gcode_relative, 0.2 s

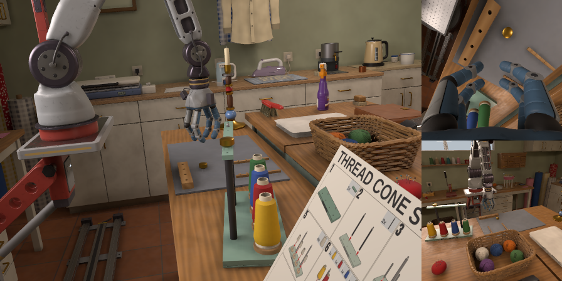R 605 30 145, 1 0 -100, 80 60 0, 28, tips 19 -22 147, 18 22 147, -18 22 147, -18 -22 147. Base. Camera 500 -1141 458, 10 96 -27, 99 -13 -8

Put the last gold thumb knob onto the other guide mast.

G91 G1 X-1.2 Y40.8 Z-32.8 A0.0 B0.0 C14.3 S27.8
